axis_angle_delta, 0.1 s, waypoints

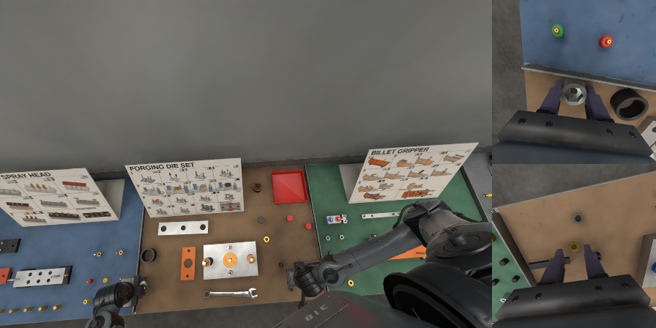R 36 -153 42, 0 0 -100, 42 91 0, 38. L 285 402 24, 0 0 -100, 91 -42 0, 44. Base. Head -29 69. Camera 209 -27 996, 32 -17 -93, -48 -88 0

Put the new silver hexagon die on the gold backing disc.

right position: 0.0 0.0 0.0; rotation: 0.55 0.80 -0.23 0.4
left position: -0.4 -0.4 3.9; rotation: 0.26 0.09 0.96 0.2; gripper: 3.0
base: 0.0 0.0 0.0
head: -0.7 -0.1
